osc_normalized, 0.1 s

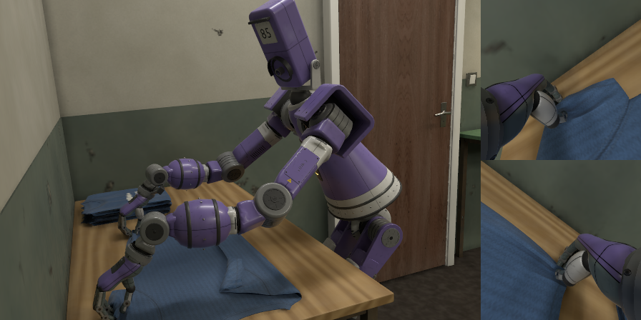R 679 -144 814, 0 0 -100, 99 17 0, 3, tips 16 42 121, 21 59 124, 4 61 124, -13 59 121. L 682 366 815, 0 0 -100, -99 -17 0, 11, tips 16 -38 121, 21 -62 124, 4 -67 124, -13 -65 122. Base. Camera 520 1320 1361, -16 -96 -21, -98 18 -7

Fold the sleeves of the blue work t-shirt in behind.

[-0.006, -0.001, -0.001, 0.000, 0.000, 0.000, 1.00, 0.001, 0.008, -0.002, -0.002, -0.007, -0.004, 0.000, 0.000, 0.000, 0.000, 0.000, 0.000, -0.011, -0.002, 0.000, 0.000, 0.000, 0.000, 1.00, 0.000, 0.000, 0.000, -0.003, 0.008, -0.004, 0.000, 0.007, -0.002, 0.000, 0.007, 0.000, 0.000, 0.000, 0.000]
